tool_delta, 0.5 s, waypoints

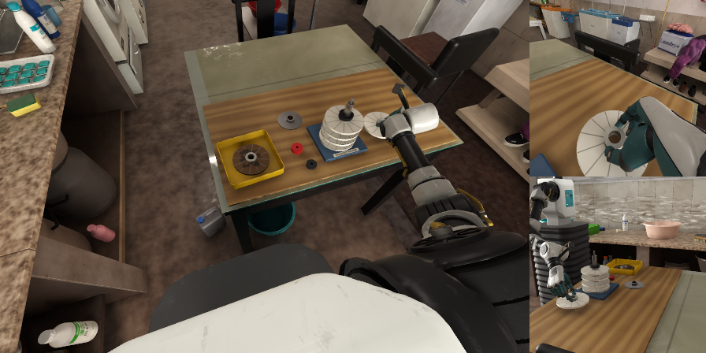R 445 608 600, -30 87 39, 79 0 61, 19, tips 15 22 124, 15 69 125, 7 44 70, -10 40 62, -20 39 56. Base. Camera 670, 0 86 51, 100 0 0

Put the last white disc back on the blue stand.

R572467400500500500485t501513498i502487497m500500494r500500496l500501496 B500500500
